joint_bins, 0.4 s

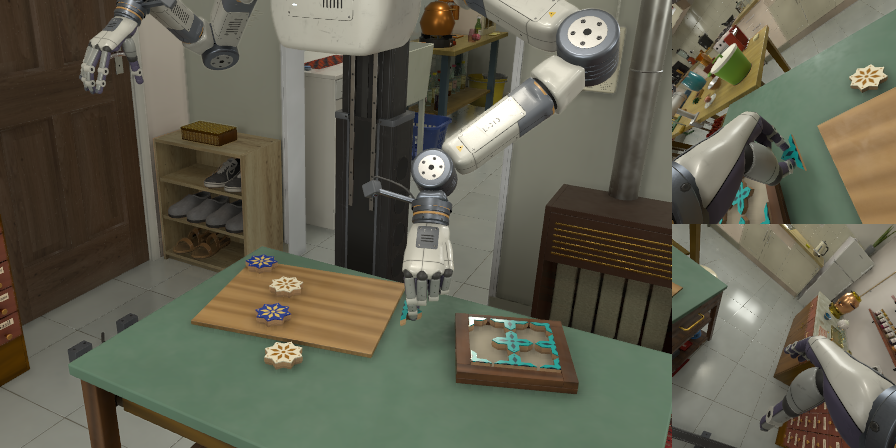R joints -32 37 46 144 56 -86 9, 318 -396 329, 0 0 -100, 100 0 0, 96, tips 15 -12 123, 21 106 124, 4 106 125, -13 107 122, -28 104 102. L joints 29 69 -78 105 6 -50 98, 432 389 73, 0 0 -100, -92 -38 0, 5, tips 15 -33 124, 15 -61 125, 6 -45 63, -10 -43 56, -22 -42 51. Torso joints 770. Base. Camera 1331 804 631, -78 -49 -39, -54 84 1

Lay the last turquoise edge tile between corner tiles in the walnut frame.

128 128 128 128 128 128 128 255 128 128 128 128 128 128 128 128 128 128 128 128 128 128 128 107 153 132 111 113 164 152 0 128 128 128 128 128 128 128 128 128 128 128 128 128 128 128 128 128 128 128
